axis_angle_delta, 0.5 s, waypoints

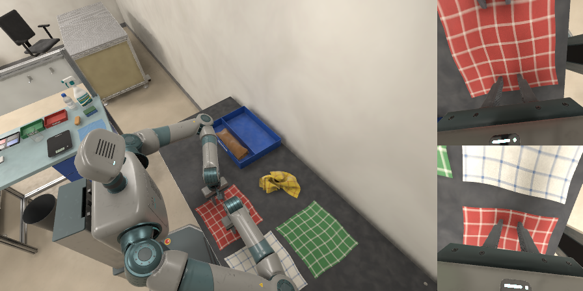R 404 -110 13, 0 0 -100, -98 -18 0, 40. L 367 70 13, 0 0 -100, -98 -17 0, 40. Base. Camera 320 -497 1150, 12 63 -77, 93 -35 -13

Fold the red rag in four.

right position: 0.1 0.0 -0.2; rotation: 0.04 1.00 0.00 0.2; gripper: 3.4
left position: 0.0 0.0 -0.2; rotation: -0.18 0.98 -0.06 0.1; gripper: 3.4
base: 0.0 0.0 0.0
